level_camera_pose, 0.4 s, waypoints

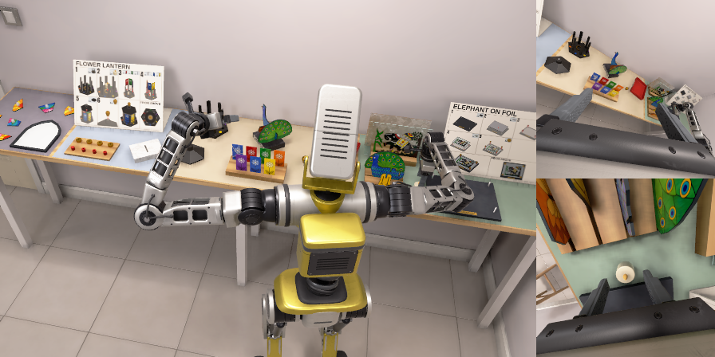R 671 1318 1409, 0 100 0, 18 0 98, 60. L -128 916 1228, 38 51 77, 90 -40 -18, 110. Base. Camera 1376, 2 69 73, 100 -3 0
R668830602500600500518500598060 L468729557538551577590460482110 B500500500

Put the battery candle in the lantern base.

R668835602500600500518500598060
